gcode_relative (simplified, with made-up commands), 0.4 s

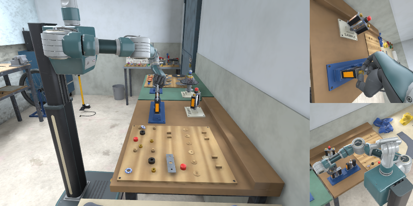R 443 179 107, -24 -25 -94, 71 -70 0, 1, tips 17 35 106, 18 58 108, 7 43 64, -10 41 57, -22 41 52. Base. Camera 499 -869 440, -6 92 -38, 100 7 1

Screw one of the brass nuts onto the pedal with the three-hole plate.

G91 G1 X0.7 Y-0.2 Z-0.9 A-0.1 B0.0 C6.4 S0.0
M100 (thumb) -0.5 -3.6 2.1
M100 (index) -0.7 3.8 2.3
M100 (middle) 0.0 1.0 -1.5
M100 (ring) 0.2 1.0 -0.9
